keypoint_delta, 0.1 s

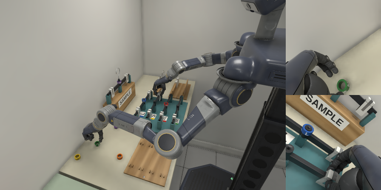R 93 608 997, -2 100 -1, -93 -1 38, 14, tips 15 33 124, 23 61 125, 6 62 125, -11 43 56, -22 42 51. L -271 654 634, 1 100 1, 93 0 -36, 38, tips 14 -20 124, 23 -73 126, 6 -73 125, -10 -40 66, -21 -39 59. Base. Camera 698, -2 52 85, 100 3 0

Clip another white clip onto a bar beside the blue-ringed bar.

R500505500505499498496499501t500498500i500502500m500502500r500500500l500500500 L501520499491500504508500497t501495500i500505500m500505500r500500500l500500500 B500500500
